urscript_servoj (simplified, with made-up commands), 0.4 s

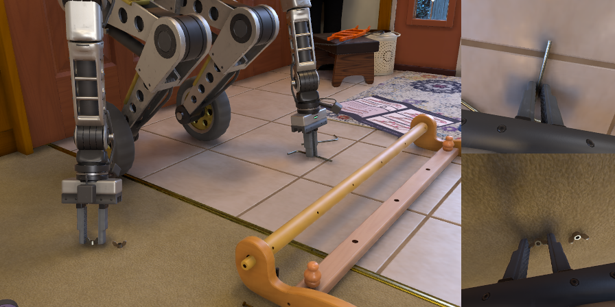R joints 22 20 -148 31 3 -20 -171, 178 -397 17, 20 -27 -94, 76 65 -2, 28. L joints 21 18 -103 25 -116 10 37, 257 281 14, 13 0 -99, -2 -100 0, 10. Torso joints 16. Camera 962 -801 535, -64 67 -38, 73 68 -3
right: servoj([0.3798, 0.3566, -2.5745, 0.5339, 0.0590, -0.3502, -2.9872])
right: rq_move(190)
left: servoj([0.3638, 0.3078, -1.7943, 0.4290, -2.0180, 0.1772, 0.6464])
left: rq_move(232)
set_torso([0.016])

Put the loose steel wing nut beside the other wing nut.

right: servoj([0.3767, 0.3540, -2.5754, 0.5247, 0.0638, -0.3440, -2.9899])
right: rq_move(162)
left: servoj([0.3616, 0.3088, -1.7895, 0.4313, -2.0606, 0.1735, 0.6848])
left: rq_move(214)
